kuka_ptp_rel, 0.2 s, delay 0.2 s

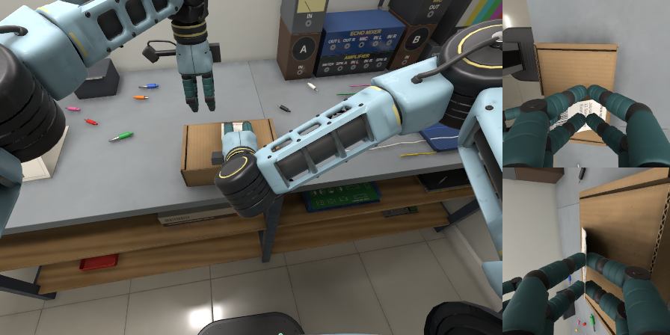R joints 102 19 -115 124 -150 89 117, 498 -27 117, 87 -1 -49, -49 0 -87, 0, tips 19 -6 130, 19 6 130, -19 4 130, -19 -8 130. L joints 102 2 -98 43 -72 99 41, 565 43 165, -12 0 -99, 99 -1 -12, 0, tips 19 9 131, 19 -7 130, -19 -8 130, -19 7 130. Torso joints 635. Base. Head -7 53. Camera 128 -9 506, 59 -8 -80, -13 -99 0

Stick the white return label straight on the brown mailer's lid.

R: PTP_REL {A1 -0.07, A2 0.20, A3 0.84, A4 -0.95, A5 2.50, A6 -1.20, A7 -1.66}
L: PTP_REL {A1 -2.16, A2 -3.03, A3 -5.55, A4 -1.00, A5 3.78, A6 -4.47, A7 1.28}
L: GRIP(3.5)
